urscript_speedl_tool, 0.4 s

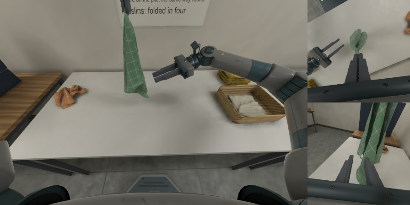R 11 311 438, -93 31 -20, -21 0 98, 33. L -95 59 486, -1 100 0, -96 -1 27, 2. Base. Head 0 49. Camera 576, 0 75 66, 100 0 0

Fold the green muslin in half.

speedl(in_tool([0.023, 0.001, 0.001, 0.00, 0.00, 0.00]), a=5) # right
rq_move(190) # right
speedl(in_tool([0.000, 0.000, 0.000, 0.00, 0.00, 0.00]), a=5) # left
rq_move(254) # left
set_base([0.000, 0.000, 0.000])
set_head([0.00, 0.00])
